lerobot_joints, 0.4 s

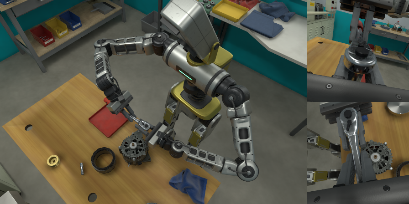R joints 76 49 -71 113 -70 71 -39, 380 -65 319, -12 62 -77, 98 17 -2, 13. L joints 35 47 -62 119 -47 17 -80, 368 -26 298, 19 -98 0, -98 -19 1, 24. Torso joints 475. Base. Camera 655 383 1176, -39 -43 -82, -74 68 0
{"right_j1.pos": 76.4, "right_j2.pos": 48.9, "right_j3.pos": -70.9, "right_j4.pos": 113.0, "right_j5.pos": -69.9, "right_j6.pos": 70.9, "right_j7.pos": -39.2, "right_grip.pos": 12, "left_j1.pos": 34.6, "left_j2.pos": 46.6, "left_j3.pos": -61.6, "left_j4.pos": 119.3, "left_j5.pos": -47.1, "left_j6.pos": 17.4, "left_j7.pos": -80.3, "left_grip.pos": 22, "t1.pos": 474.8, "forward.pos": 0.0, "left.pos": 0.0, "turn_left.pos": 0.0}

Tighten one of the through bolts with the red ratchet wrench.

{"right_j1.pos": 76.0, "right_j2.pos": 50.0, "right_j3.pos": -70.1, "right_j4.pos": 115.5, "right_j5.pos": -68.5, "right_j6.pos": 71.6, "right_j7.pos": -41.2, "right_grip.pos": 0, "left_j1.pos": 33.0, "left_j2.pos": 49.0, "left_j3.pos": -58.2, "left_j4.pos": 118.9, "left_j5.pos": -42.9, "left_j6.pos": 21.6, "left_j7.pos": -83.3, "left_grip.pos": 21, "t1.pos": 472.1, "forward.pos": -0.1, "left.pos": 0.0, "turn_left.pos": 0.0}
